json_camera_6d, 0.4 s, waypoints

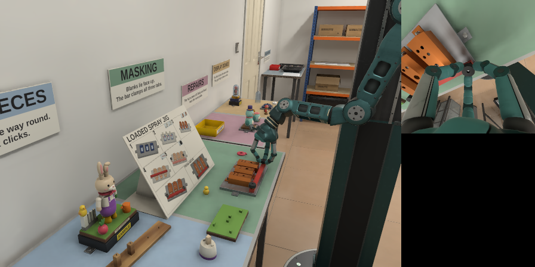R 271 112 1258, -3 94 33, 100 1 8, 22, tips 0 -19 152, 17 10 152, -17 10 152. Base. Camera 601, 0 -93 -36
{"arm": {"position": [0.271, 0.112, 1.258], "rotation": [-0.073, -0.328, 0.942, 0.997, 0.006, 0.079], "gripper": 0.022, "thumb": [0.000, -0.019, 0.152], "index": [0.017, 0.010, 0.152], "middle": [-0.017, 0.010, 0.152]}, "base": [0.000, 0.000, 0.000]}

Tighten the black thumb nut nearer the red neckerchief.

{"arm": {"position": [0.271, 0.112, 1.258], "rotation": [0.343, -0.298, 0.891, 0.939, 0.147, -0.312], "gripper": 0.007, "thumb": [0.000, -0.011, 0.149], "index": [0.007, 0.004, 0.148], "middle": [-0.008, 0.004, 0.148]}, "base": [0.000, 0.000, 0.000]}
